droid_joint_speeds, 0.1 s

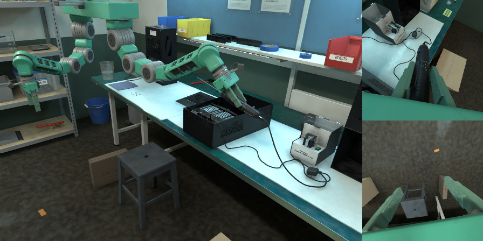R joints -34 15 51 48 120 148 153, 470 77 899, 0 0 -100, 0 -100 0, 104. L joints 91 46 25 46 142 92 -19, -57 1021 1052, -19 64 -75, 98 21 -7, 36. Torso joints 237. Base. Camera 799 1557 1454, -62 -65 -44, -72 69 1

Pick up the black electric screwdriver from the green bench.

[0.01, -0.03, 0.02, 0.01, -0.01, 0.01, -0.02, 0.00, 0.00, 0.22, -0.10, -0.24, 0.08, 0.07, -0.18, 0.99, 0.000, 0.000, 0.000, 0.00]
